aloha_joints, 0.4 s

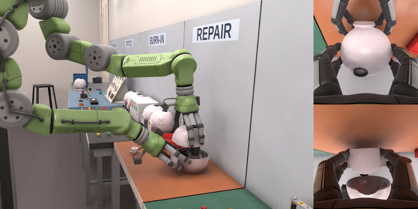R joints -15 -32 27 87 148 35 109, 513 -134 41, 82 2 -57, -2 100 0, 50, tips 18 -35 147, 18 31 145, -18 58 149, -18 -52 147. L joints -37 24 41 30 141 108 94, 550 -128 121, 14 1 -99, -2 100 0, 108, tips 19 62 148, 18 -61 147, -18 -62 147, -18 62 147. Torso joints 786. Base. Camera 191 -974 402, 27 94 -19, 96 -27 2
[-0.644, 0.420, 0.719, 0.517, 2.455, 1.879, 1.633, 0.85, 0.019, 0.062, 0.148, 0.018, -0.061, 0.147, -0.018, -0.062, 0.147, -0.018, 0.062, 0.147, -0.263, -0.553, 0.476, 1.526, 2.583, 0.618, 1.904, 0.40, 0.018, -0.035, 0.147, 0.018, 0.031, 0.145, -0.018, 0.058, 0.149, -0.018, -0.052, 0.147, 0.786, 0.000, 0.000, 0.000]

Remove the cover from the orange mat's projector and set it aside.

[-0.644, 0.415, 0.786, 0.517, 2.410, 1.968, 1.582, 0.74, 0.019, 0.029, 0.149, 0.019, -0.009, 0.142, -0.017, -0.008, 0.142, -0.017, 0.006, 0.141, -0.264, -0.550, 0.477, 1.523, 2.579, 0.627, 1.902, 0.28, 0.018, -0.019, 0.142, 0.018, -0.004, 0.132, -0.018, 0.012, 0.146, -0.018, -0.003, 0.138, 0.786, 0.000, 0.000, 0.000]
